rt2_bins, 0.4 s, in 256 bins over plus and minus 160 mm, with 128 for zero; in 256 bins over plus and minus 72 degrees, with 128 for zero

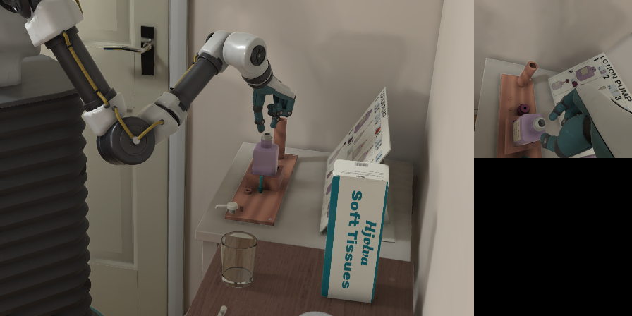R 510 -309 163, -1 4 -100, 99 12 0, 12, tips 15 28 125, 15 66 125, 7 43 71, -10 41 64, -21 38 58. Base. Camera -581 -1589 823, 56 72 -41, 80 -60 4

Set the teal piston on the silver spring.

0 118 119 121 127 128 101 224 128 128 128 128 128 128 128 128 130 128 127 129 128 129 129 128 128 128
